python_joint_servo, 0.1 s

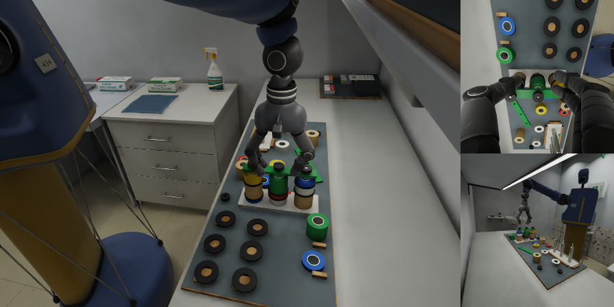R joints 122 50 -131 107 -70 15 -11, 727 -395 197, -2 1 -100, -90 44 2, 57, tips 0 -41 177, 15 39 178, -15 39 178. Torso joints 704. Camera 560 -896 600, 9 82 -56, 98 -16 -8
arm.servo_j([2.131, 0.874, -2.285, 1.872, -1.222, 0.264, -0.197])
arm.gripper.move(0.057)
arm.move_thumb(0.000, -0.041, 0.177)
arm.move_index(0.015, 0.039, 0.178)
arm.move_middle(-0.015, 0.039, 0.178)
torso.move(0.704)

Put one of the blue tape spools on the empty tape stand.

arm.servo_j([2.094, 0.936, -2.294, 1.850, -1.227, 0.212, -0.314])
arm.gripper.move(0.058)
arm.move_index(0.015, 0.040, 0.178)
arm.move_middle(-0.015, 0.040, 0.178)
